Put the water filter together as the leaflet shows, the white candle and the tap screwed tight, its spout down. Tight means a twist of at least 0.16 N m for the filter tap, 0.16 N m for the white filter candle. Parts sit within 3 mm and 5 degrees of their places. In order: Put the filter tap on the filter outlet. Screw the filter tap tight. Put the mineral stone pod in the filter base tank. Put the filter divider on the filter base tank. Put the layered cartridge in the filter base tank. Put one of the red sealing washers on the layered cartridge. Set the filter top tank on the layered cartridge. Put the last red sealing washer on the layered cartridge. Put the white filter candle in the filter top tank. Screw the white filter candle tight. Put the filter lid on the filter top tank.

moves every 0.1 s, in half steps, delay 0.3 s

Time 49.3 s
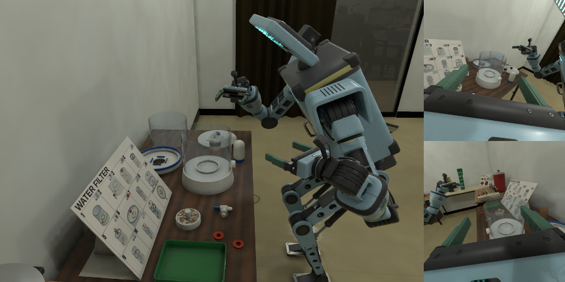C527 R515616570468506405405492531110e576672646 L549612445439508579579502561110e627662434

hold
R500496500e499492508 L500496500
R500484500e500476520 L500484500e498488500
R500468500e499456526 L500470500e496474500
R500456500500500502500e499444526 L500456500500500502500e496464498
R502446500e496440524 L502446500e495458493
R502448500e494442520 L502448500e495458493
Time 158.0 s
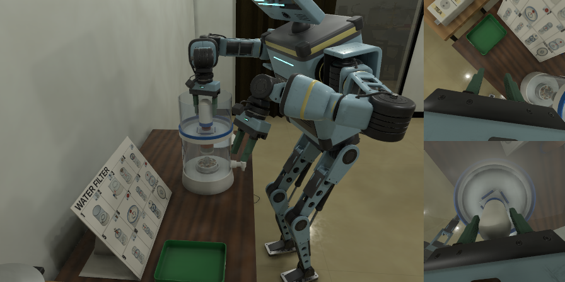C527 R490612524500600500408500539065e494561601 L516614442463591480452500588044e601572411

R500500500500500500460
R500500500500500500460
R503500499500500500490
R502500501500504500490
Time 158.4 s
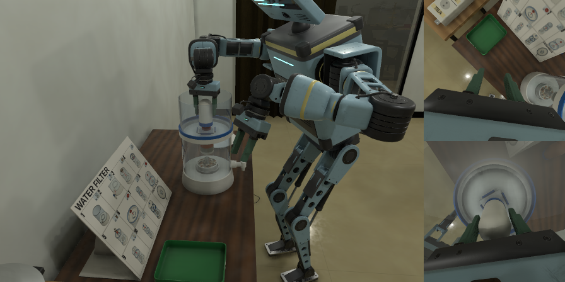C527 R490613524500600500404500529054e494562601 L516614442463591480452500588044e601572411

R500500500500516500490
R500502500500536500500
R499502502500566500500e500492504
R499502502500590500500
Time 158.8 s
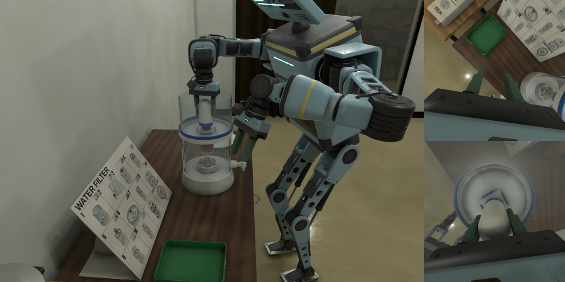C527 R490613524500600500405500532053e494562601 L516614442463591480452500588044e601572411

R500502500500602500500
R500502500500604500500e501494498
R500502500499604502500
R500502500499604502500
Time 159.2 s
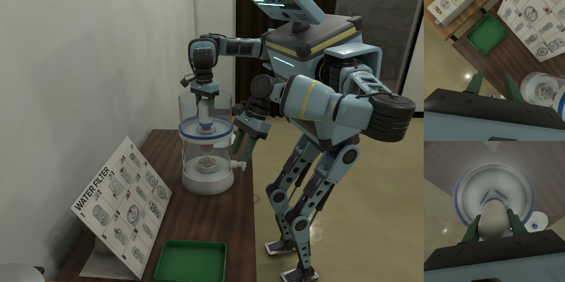C527 R490613524500600500434500575053e494560601 L516614442463591480452500588044e601572411

R500502500500604500500e501490503
R500502500501604503500
R500502500501604503500
R500502500502604501500e502490501
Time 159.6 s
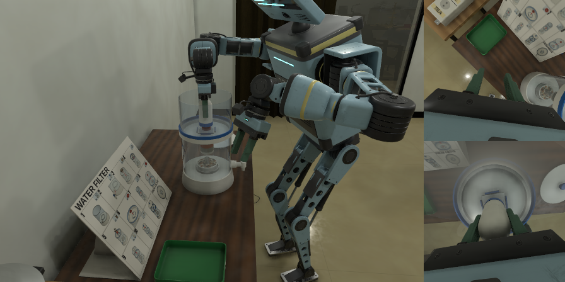C527 R490613524501600500506500600053e495560601 L516614442463591480452500588044e601572411

R500502500502604501500
R500502500501604503500
R500502500502604501500e503488499
R498502499502604501500
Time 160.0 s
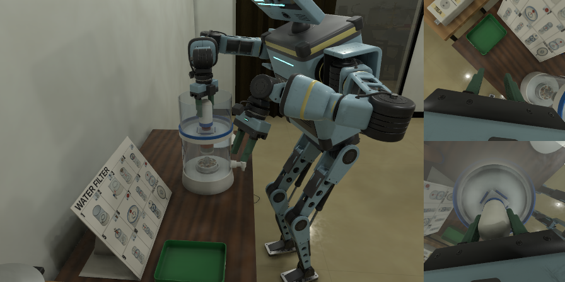C527 R490613524501600499574500567053e495557602 L516614442463591480452500588044e601572411

R500502500502604501500
R497502501502604501500e503486497
R497500501502606501500
R497500501502606501500
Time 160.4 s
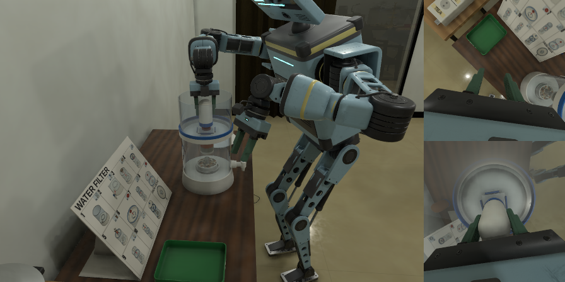C527 R490613524500600499600500496053e495555602 L516614442463591480452500588044e601572411

R497500501502604501500e504484495
R497500501502604501500
R497500501502604501500
R499500502502604501500e504486495
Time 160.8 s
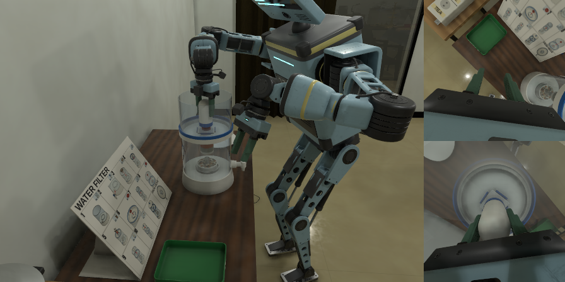C527 R490613524500600499568499427053e496553602 L516614442463591480452500588044e601572411

R499500502502604501500
R499500502503606499500e506482496
R499500502501606498500
R499500502500604500500
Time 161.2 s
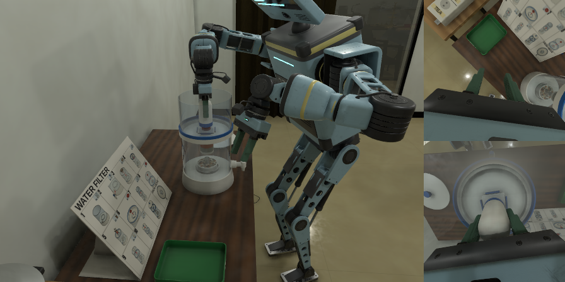C527 R490613524500600499498499400053e496550601 L516614442463591480452500588044e601572411

R500500500502604501500e507480492
R500500500500598500500
R499500502500562500500
hold
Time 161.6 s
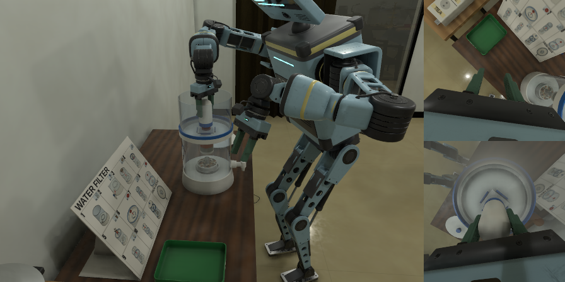C527 R490613524500600500428499430053e497547601 L516614442463591480452500588044e601572411

hold
hold
R500500500500500500512
hold
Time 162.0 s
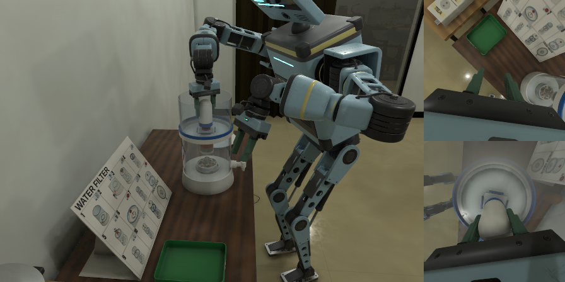C527 R490613524500600500408500461053e498544600 L516614442463591480452500588044e601572411

hold
R500498500
R500498500500490500500
R500500500500476500500
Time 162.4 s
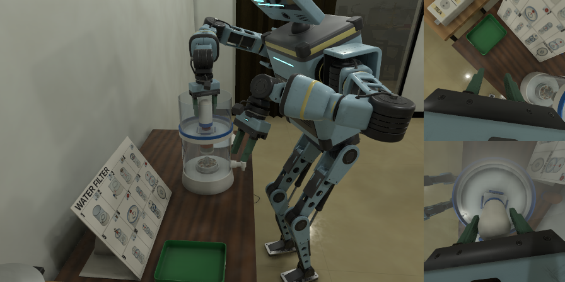C527 R490613524500600500408500461065e498544600 L516614442463591480452500588044e601572411

R500502500501450498500e498506499
R500500500501420498500
R500500500500402500500
R500500500500398500500e496514500
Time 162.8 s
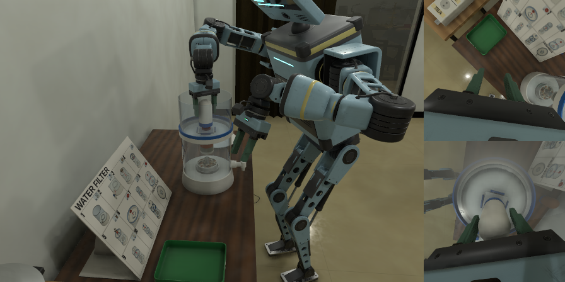C527 R490613524500600500411500454065e498545600 L516614442463591480452500588044e601572411

R500500500500396500500
R501500498500396500500
R500502500501396498500e496518500
R500500500500396500500
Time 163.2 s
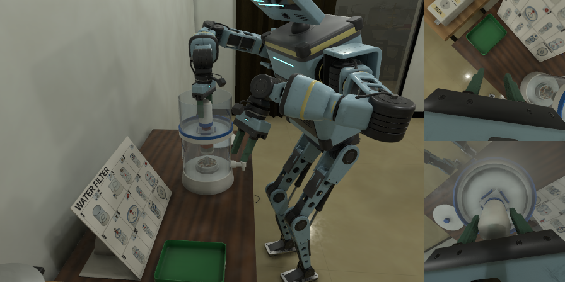C527 R490613524500600500468500405065e497548601 L516614442463591480452500588044e601572411

R500500500500396500500e497510501
R500502500500396500500
R500500500500396500500
R500500500500396500500e498510499
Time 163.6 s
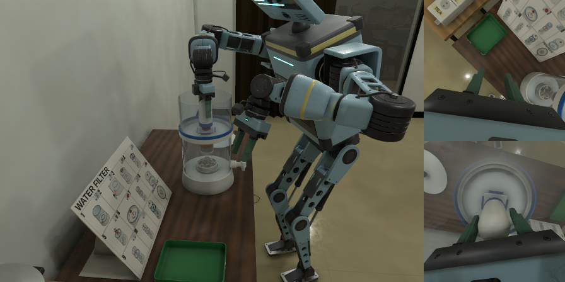C527 R490613524500600500535500406065e496551601 L516614442463591480452500588044e601572411

R500500500500396500500
R500500500500396500500
R500502500503396499500e499510497
R500500500500394500500
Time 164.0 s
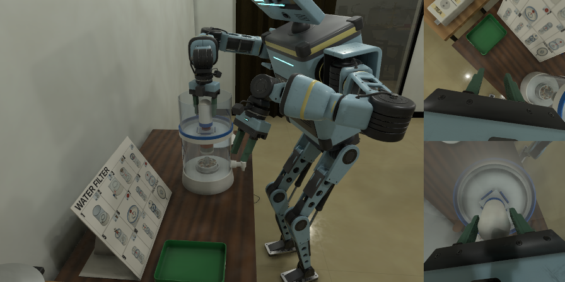C527 R490613524500600499594500466065e495554601 L516614442463591480452500588044e601572411

R500500500500394500500
R500500500500396500500e499506497
R500500500500396500500
R500500500500396500500
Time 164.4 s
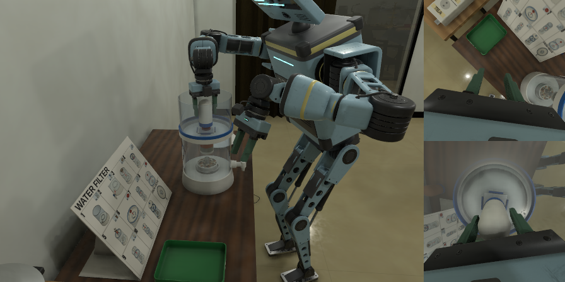C527 R490613524500600500590500543065e495556601 L516614442463591480452500588044e601572411

R500500500500396500500e499504502
R500500500500396500500
R500500500500396500500
R500500500500396500500
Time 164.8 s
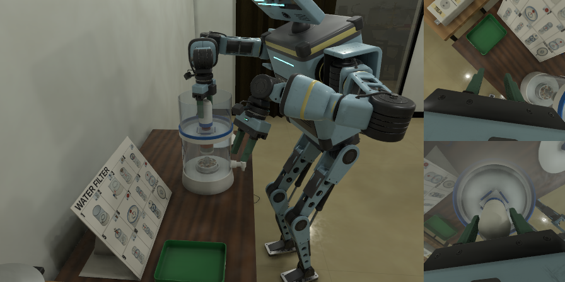C527 R490613524500600500544500590065e495559601 L516614442463591480452500588044e601572411

R500500500500396500500e500504500
R500500500500396500500
R500500500500396500500
R500502500501396498500e499506497
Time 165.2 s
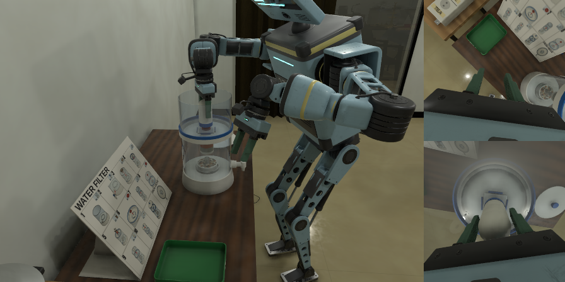C527 R490613524500600500459500591065e494560602 L516614442463591480452500588044e601572411

R500500500501418498500
R501500498500460500500
hold
R500500500
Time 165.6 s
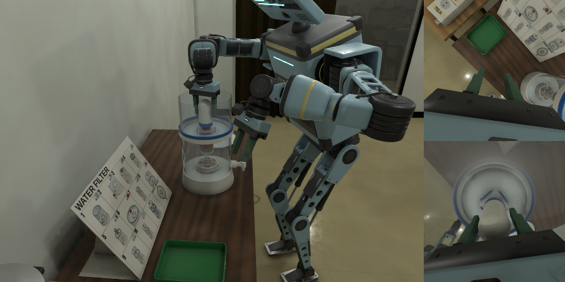C527 R490613525500600500407500538065e494561601 L516614442463591480452500588044e601572411

R500500500500500500460
R500500500500500500460
R500500500500500500460
R500500500500500500490
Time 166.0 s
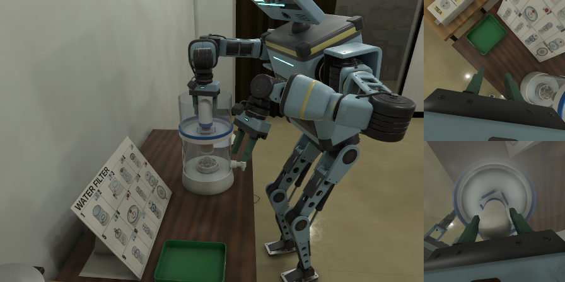C527 R490613524500600500404500529065e494562601 L516614442463591480452500588044e601572411

R500500500500510500490
R500502500500524500490
R500502500500550500500
R500502500500580500500e501492498
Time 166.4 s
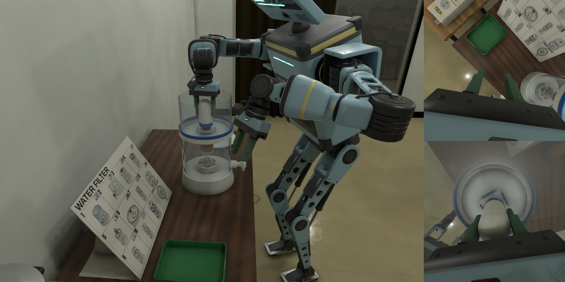C527 R490613524500600500404500529053e494562601 L516614442463591480452500588044e601572411

R500502500500598500500
R500502500499602502500
R500502500499604502500e500494500
R500502500500604500500
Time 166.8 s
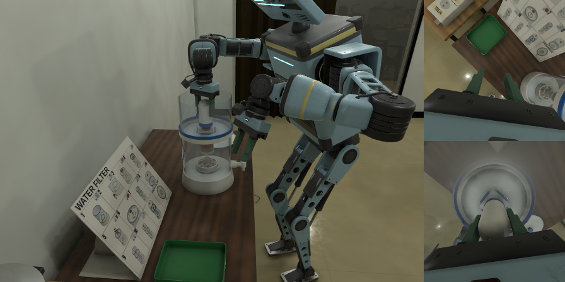C527 R490613524500600500427500568053e494561601 L516614442463591480452500588044e601572411

R500502500501604503500e502490501
R500502500501604503500
R500502500502604501500
R500502500502604501500e501492496
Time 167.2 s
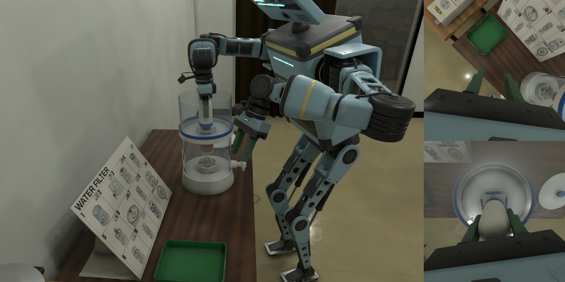C527 R490613525501600500495500600053e494560602 L516614442463591480452500588044e601572411

R501502498501604503500
R501502498502604501500e503486499
R500502500502604501500
R500502500502604501500
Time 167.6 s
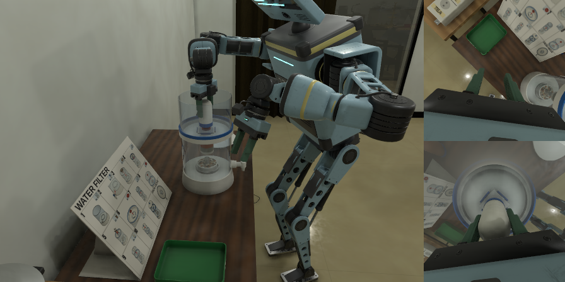C527 R490613525501600499567500575053e495559602 L516614442463591480452500588044e601572411

R500502500502604501500e503488499
R500502500502604501500
R498502499502606501500
R498502499502604501500e504486495
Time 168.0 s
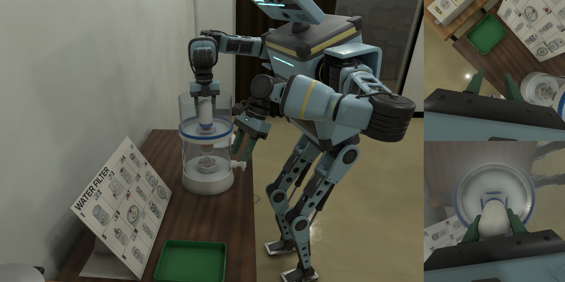C527 R490613525500600499600500507053e495557602 L516614442463591480452500588044e601572411

R498500499502604501500
R498500499502604501500
R497500501502604501500e503486497
R497500501500604500500
